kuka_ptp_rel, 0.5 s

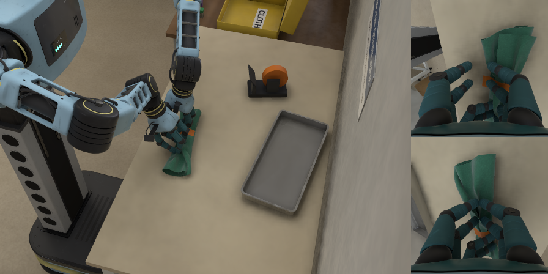R joints 86 17 -121 111 -132 69 112, 421 -32 33, 42 -2 -91, -91 4 -42, 0, tips 19 -8 131, 19 7 131, -19 8 131, -19 -7 131. L joints 74 28 -103 97 -95 72 73, 381 54 24, -19 -7 -98, 98 4 -19, 24, tips 19 20 131, 19 -20 131, -19 -20 131, -19 21 131. Torso joints 808. Base. Camera 750 -859 1145, -18 61 -77, 96 28 0

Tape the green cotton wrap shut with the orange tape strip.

R: GRIP(0.5)
L: PTP_REL {A1 0.61, A2 2.97, A3 0.85, A4 3.80, A5 0.17, A6 -0.90, A7 -0.21}
